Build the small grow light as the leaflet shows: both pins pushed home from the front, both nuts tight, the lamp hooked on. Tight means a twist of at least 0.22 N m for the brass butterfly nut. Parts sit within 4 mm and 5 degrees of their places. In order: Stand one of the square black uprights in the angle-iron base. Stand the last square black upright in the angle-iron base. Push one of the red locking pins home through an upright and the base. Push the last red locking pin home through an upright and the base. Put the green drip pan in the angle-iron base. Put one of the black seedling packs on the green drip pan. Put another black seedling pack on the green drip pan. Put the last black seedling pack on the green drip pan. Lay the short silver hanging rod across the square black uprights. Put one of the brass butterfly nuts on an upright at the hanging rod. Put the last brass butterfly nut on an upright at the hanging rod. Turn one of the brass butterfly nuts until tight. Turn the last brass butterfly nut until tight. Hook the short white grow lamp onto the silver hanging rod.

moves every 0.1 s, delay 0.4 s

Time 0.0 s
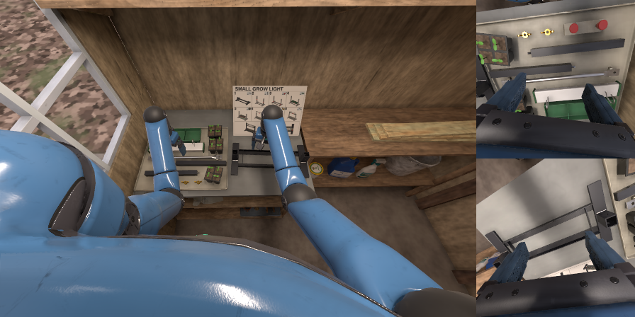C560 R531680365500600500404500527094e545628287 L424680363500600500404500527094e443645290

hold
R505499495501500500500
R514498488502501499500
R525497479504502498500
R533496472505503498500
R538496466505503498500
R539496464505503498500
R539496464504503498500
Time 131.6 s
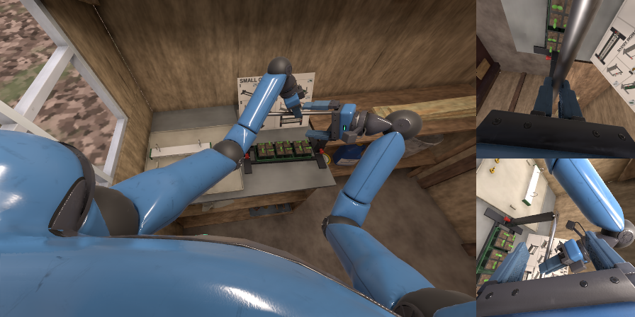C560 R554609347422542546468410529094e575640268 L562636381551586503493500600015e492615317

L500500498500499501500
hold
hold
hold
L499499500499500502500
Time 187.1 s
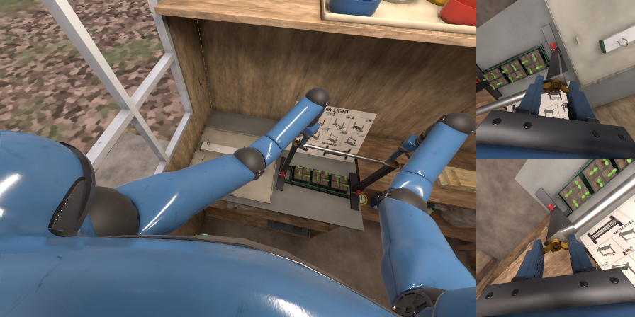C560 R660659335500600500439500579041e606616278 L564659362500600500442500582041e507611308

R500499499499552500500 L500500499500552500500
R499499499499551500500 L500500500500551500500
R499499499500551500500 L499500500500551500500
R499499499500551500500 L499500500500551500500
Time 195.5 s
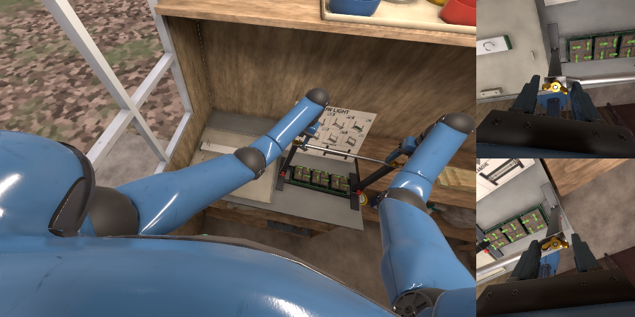C560 R660660335500600500590500457052e606616278 L564660362500600500588500453052e507611308

R500499500500449500500 L500500500500449500500
R500499500500449500500 L500500500500449500500
R500500500500449500500 L500499500500449500500
R500500500500449500500 L499499499500449500500
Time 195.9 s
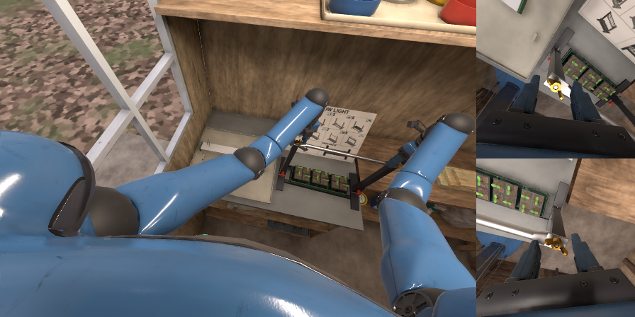C560 R660659335500600500595500532052e606616278 L564660362500600500596500528052e507611308

R499499499500449500500 L499499499500449500500
R499499499500449500500 L500500500499449500500
R500500500500449500500 L500500500499449500500
R500500500500449500500 L500500500500448500500
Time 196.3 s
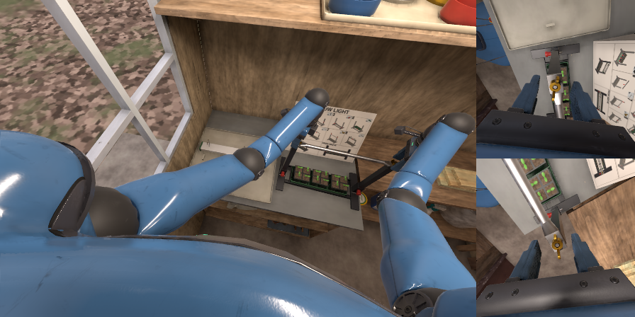C560 R660659335500600500544500590052e606616278 L565660362501600500548500588052e507612307

R500499500500449500500 L500500500500448500500
R500499500500453500500 L500499500500453500500
R500500500500471500500 L499499500500471500500
R500500499499490500500 L499500499500490500500
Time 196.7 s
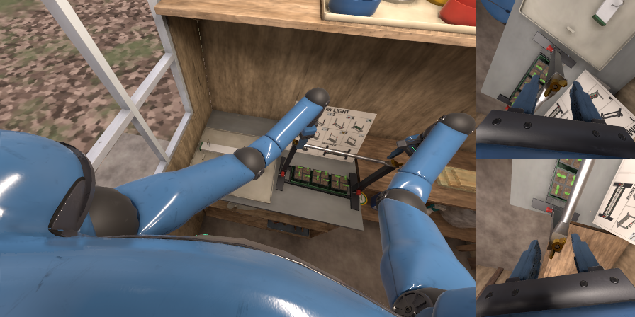C560 R660659335500600500467500595052e606616278 L564660362500600500471500596052e507611308

hold
R499499500500500500460 L500500500500500500460
R499500500500500500460 L500499500500500500460
R500500500500500500460 L500499500500500500460
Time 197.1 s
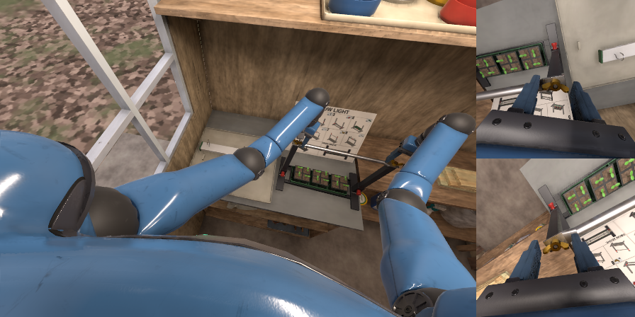C560 R660660335500600500417500557052e606616278 L564660362500600500419500559052e507611308

hold
R500500500500500500460 L500500500500500500490
R500500500500500500490 L500500500500500500490
R500500500500504500490 L500500500500504500490
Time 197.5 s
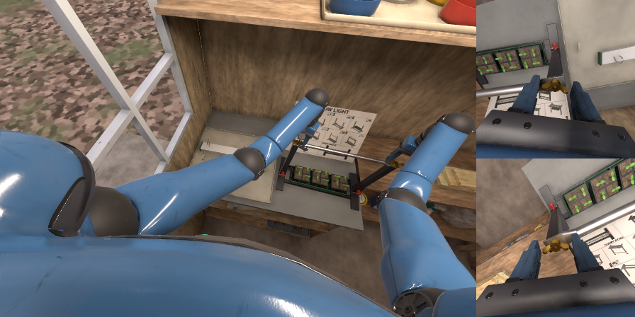C560 R660659335500600500417500555052e606616278 L564660362500600500418500558051e507611308

R500500500500522500490 L500500500500523500500
R500500500500542500500 L500500500500543500500
R500500500500551500500 L500500500500551500500
R500500499500552500500 L500500499500552500500
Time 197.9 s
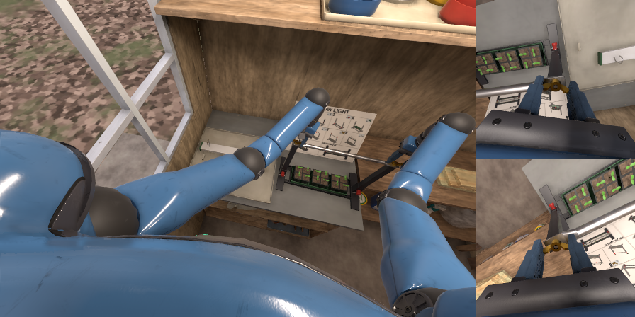C560 R660659335500600500417500555041e606616279 L564660362500600500418500558041e507611308

R500500499500552500500 L500500499500552500500
R500500499500552500500 L500500500500553500500
R500500499500552500500 L499500500500553500500
R500500499499552500500 L499500500500552500500
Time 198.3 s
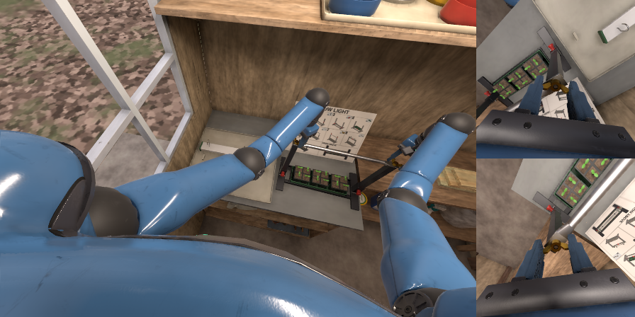C560 R660659335500600500456500590041e606616279 L565660362500600500460500592041e507611308

R500500499499552500500 L500500500500552500500
R500500499499553500500 L500500500500553500500
R500500498499553500500 L500500500500553500500
R499500498500549500500 L500500500500550500500
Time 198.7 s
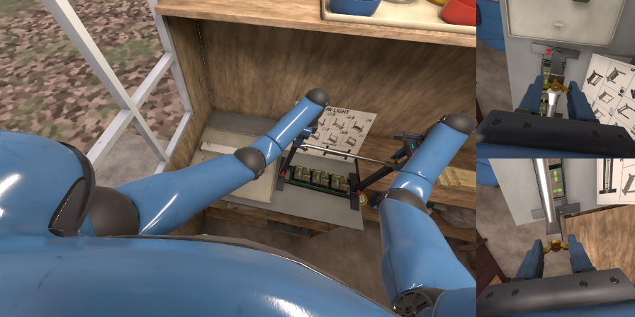C560 R660659335500600501534499594041e606616278 L565660362500600500538500592041e507611308

R498500498500531500500 L500500500500531500500
R498500499500511501490 L501500500501511499500
R498500499499501501490 L501499500501502499490
R498500499499499501490 L501499500500500500490
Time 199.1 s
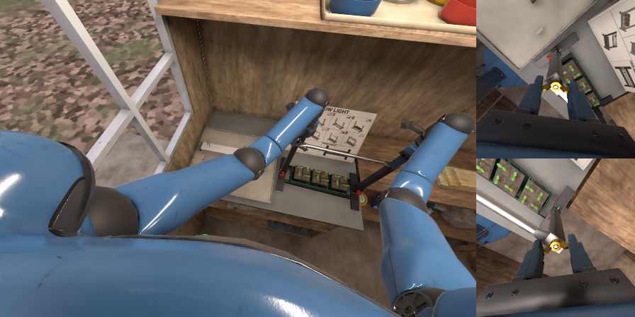C560 R660659335500600500591500542042e606616278 L564660362500600499593500537042e507611308

R498500499500499501490 L501499500500499500490
hold
hold
hold
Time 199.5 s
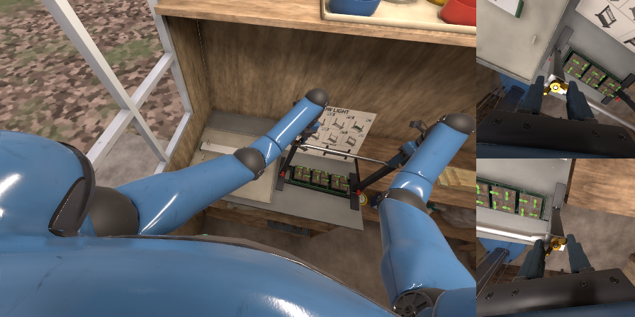C560 R661660335500600500599499515038e606616278 L564660362500600500600500509039e507611308

hold
R498500499499499500523 L500499500500499499522
hold
hold
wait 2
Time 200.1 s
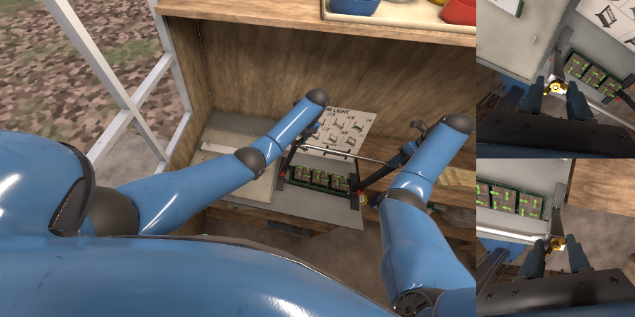C560 R661660335500600501599500514038e606616278 L564660362500600499600501509038e507611308

L500500500
hold
hold
hold
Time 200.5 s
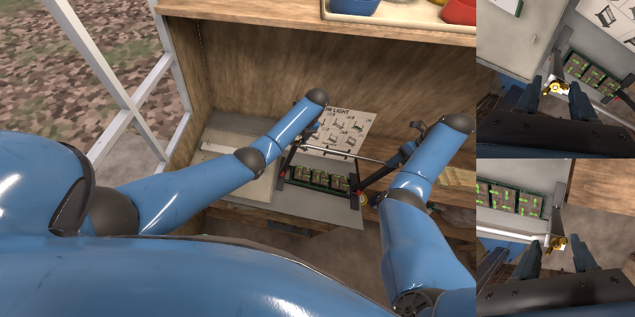C560 R660660335500600500599500515057e606616278 L564660362500600499600500510053e507611308

hold
R499486500 L500487500
R500473500 L500473500501500500515
R501471501502496498500 L501465501502497499500
R501477501503492495500 L499467502503494498500
R501487500503488493500 L485485509503490497500
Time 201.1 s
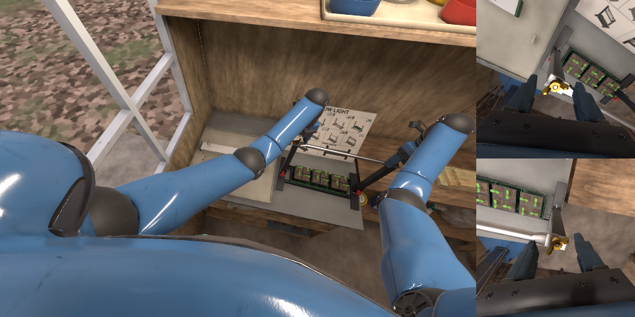C560 R660660335500600500599500515061e606616278 L564660362500600499599500510060e507611308

R501495500503485491500 L470506515502485496500
R500498499503484491500 L461519518501483497500
R499498498502483491500 L457524517500484497500
R499500495502483491500 L456525515498485497500
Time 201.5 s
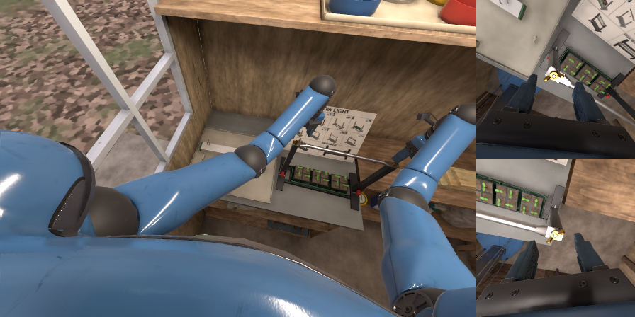C560 R660649335504600503598496521061e606616279 L565646363502600503599497515060e507610308

R499501493502483492500 L456524513498485498500
R499501490501483493500 L455522511498484498500
R498501488500483493500 L455521509497484498500
R496502487500483493500 L453520509497484499500
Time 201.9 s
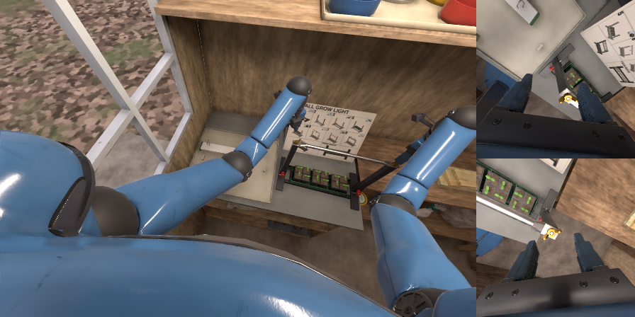C560 R661647335516598509588482544061e602622276 L549653370507600506592492537075e497620309

R495503486500483493500 L452519509497484499500
R495504485499483493500 L452517507497484499500
R494504483498483494500 L451515506497483499500
R494505482498483494500 L450513504497482500500
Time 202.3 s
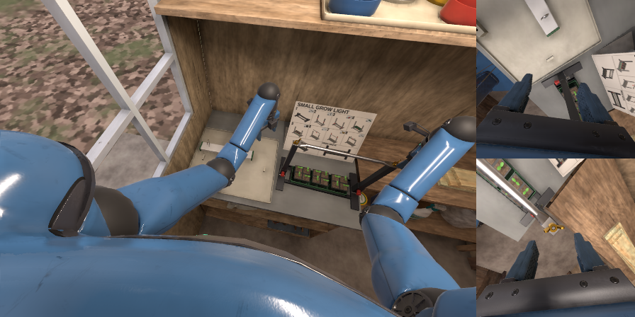C560 R660648331524596517571471565061e597629270 L529663375509600503580491559075e484628308

R493506481498482495500 L450512503497483500500
R492506480498482495500 L450511502497483500500
R492506480497482495500 L450510502497483501500
R491507479497482496500 L452510501497484501500
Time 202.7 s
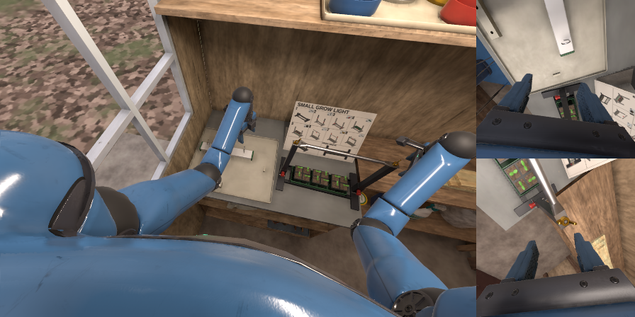C560 R658649324528593523548466581061e593636262 L508671379511599501562492578075e473634306

R491508479497482496500 L456509501498485501500
R490508479497482496500 L466507501498488502500
R490508479497482497500 L478505500499493502500
R490509479497482497500 L489502500500497501500
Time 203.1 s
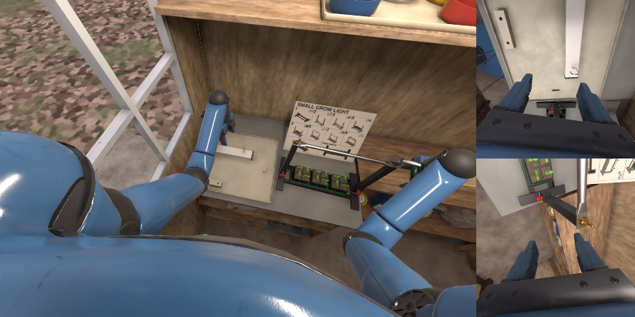C560 R655652316529592528520466592061e587642255 L485676380511599499540497592075e462637305

R490509479497482497500
R489509479497482496500
R488509479497482496500
R488508479497482496500
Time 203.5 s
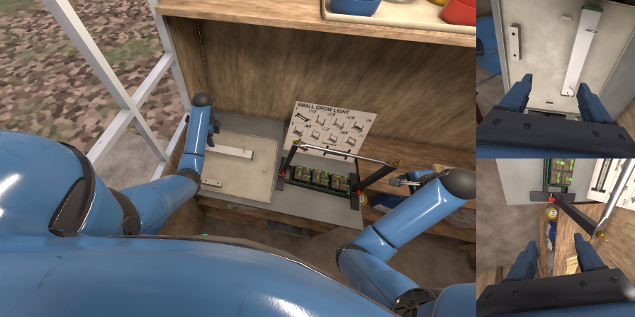C560 R650655306526591532492469595061e582646246 L470679380509600498523500597075e457638304

R488508480497482496500
R487509481497482496500
R488509480497483496500
R488509480498483495500
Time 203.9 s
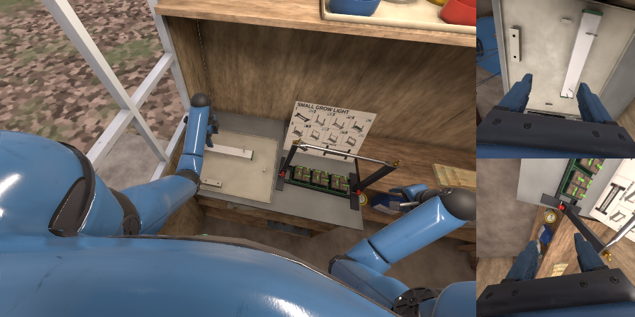C560 R645660297522591535464475590061e576649239 L469679380509600498522500598075e456638303

R487509479498482495500
R487509479497482494500
R487509479497483493500
R487508480497485493500
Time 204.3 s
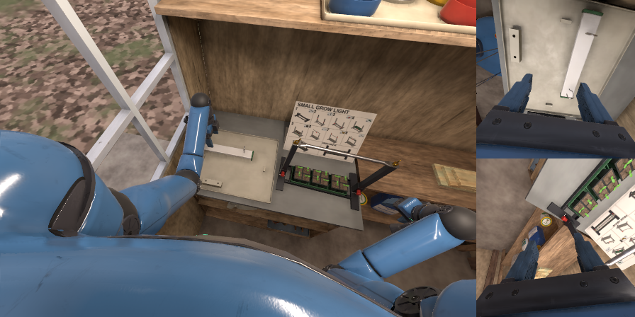C560 R640663288518591536439482577061e569651233 L469679380509600498522500598075e456638303

R488507481497487494500
R492505486498490495500
R495503490499493496500 L500500500
R497502495499496498500
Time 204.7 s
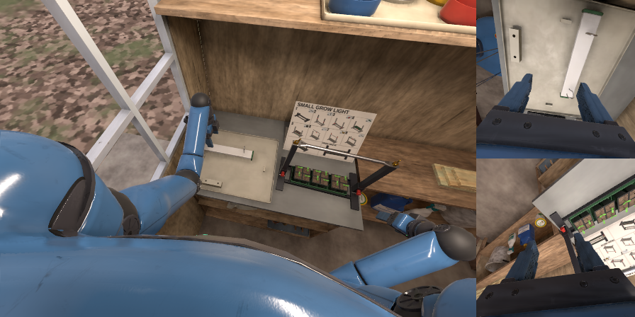C560 R634668279517591538419491558061e560652228 L469679380509600498522500598075e456638304

hold
hold
hold
hold
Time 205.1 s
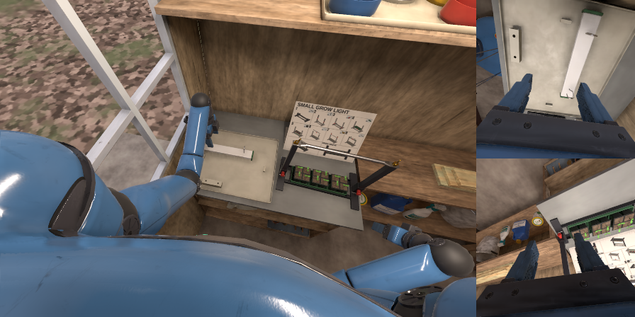C560 R630670272518591538410499544061e552652225 L469679380509600498522500598075e457638304

B500501499
B500505489
B499511472
B499517456
B499520451
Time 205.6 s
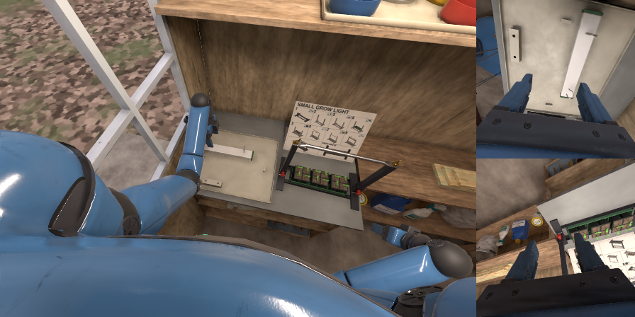C560 R630670272518591538410500543061e552652225 L469679380509600498522500598075e456638303

B499519455
B499513469
B500505486
hold
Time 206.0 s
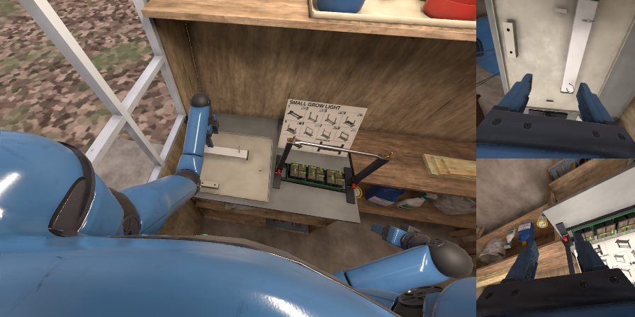C560 R630670272518591538410500543061e551652225 L469679380509600498522500598075e456638303

hold
hold
hold
hold
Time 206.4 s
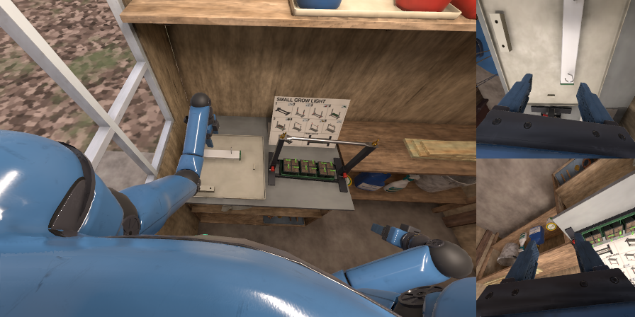C560 R631670272519591538410500543061e554652225 L470680380509600498522500598075e458638303

hold
hold
hold
hold
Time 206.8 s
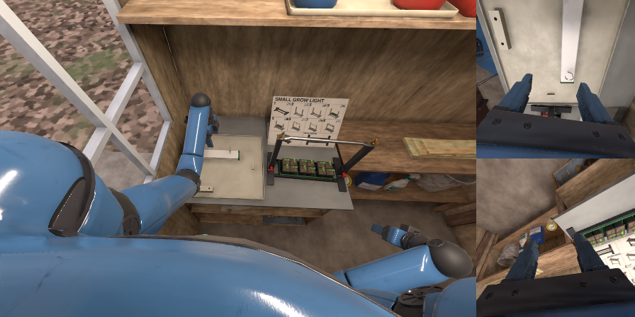C560 R630670272518591538410500543061e551652225 L469679380509600498522500598075e455638304

hold
R500503500e500504500 L500503500e500504500
R499509500e500510500 L499510500e500510500
R499515500e500516500 L499516500e500516500
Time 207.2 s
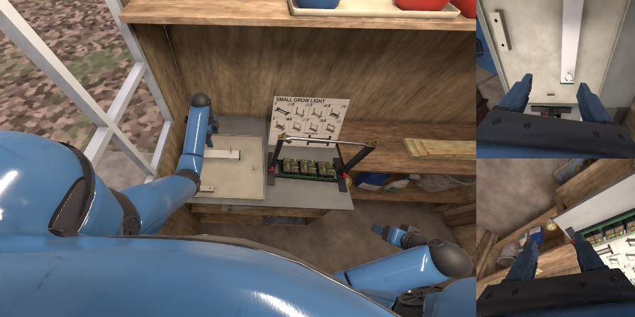C560 R630670272518591538410500543061e552652225 L469679380509600498522500598075e457638303

R500521500e499519500 L500521500e500520500
R500525500e498520499 L500525500e500521499
R500525500e498520499 L500524500e500521499
R500521500e499520500 L500521499e500521500
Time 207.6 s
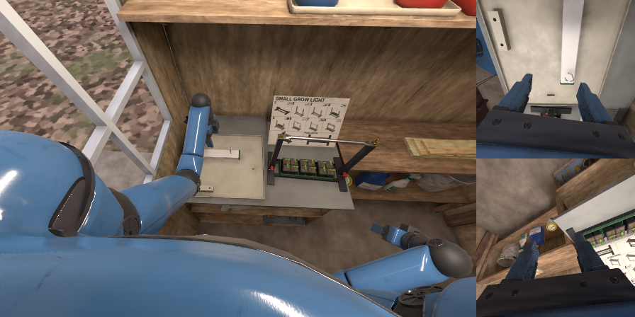C560 R630670272518591538410500543061e552652225 L469680380509600498522500598075e456638304

R500519499e500520500 L500519499e500520500
R500519499e500520500 L500519500e500520500
R500520500e500520500 L500520500e500520500
R500520500e500520500 L500520500e500520500
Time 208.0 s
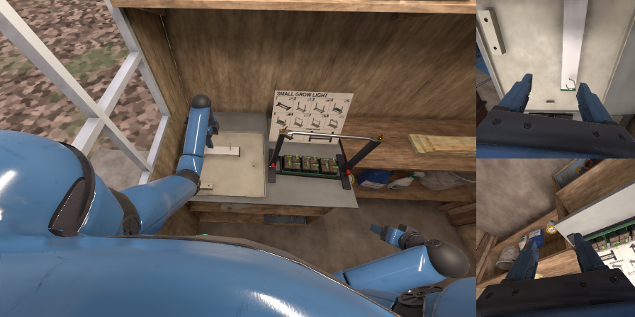C560 R630672272518591538410500543061e551652224 L469681380509600498522500598075e456638303

R500520500e500520500 L500519500e500520500
R500519500e500520500 L500519500e500520500
R500518500e501520500 L500518500e500520500
R500519500e500520500 L500519500e500520500
